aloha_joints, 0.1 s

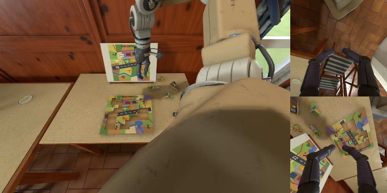R joints 142 52 -131 120 -78 27 50, 325 -365 281, -1 0 -100, -17 98 0, 18, tips 0 -17 146, 0 17 147. L joints 110 65 -118 130 -77 0 124, 279 373 148, 0 0 -100, -87 49 0, 18, tips 0 17 146, 0 -17 146. Torso joints 530. Base. Head -51 52. Camera 66 -57 613, 39 -48 -79, -78 -63 0
[1.920, 1.134, -2.051, 2.274, -1.345, -0.006, 2.162, 0.14, 0.000, 0.017, 0.146, 0.000, -0.017, 0.146, 2.480, 0.904, -2.280, 2.093, -1.356, 0.468, 0.873, 0.14, 0.000, -0.017, 0.146, 0.000, 0.017, 0.147, 0.530, 0.000, 0.000, 0.000, -0.890, 0.907]

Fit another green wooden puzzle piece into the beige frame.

[1.920, 1.134, -2.051, 2.274, -1.345, -0.005, 2.162, 0.14, 0.000, 0.017, 0.146, 0.000, -0.017, 0.146, 2.402, 0.980, -2.377, 2.048, -1.294, 0.332, 0.538, 0.14, 0.000, -0.018, 0.146, 0.000, 0.017, 0.147, 0.530, 0.000, 0.000, 0.000, -0.887, 0.907]
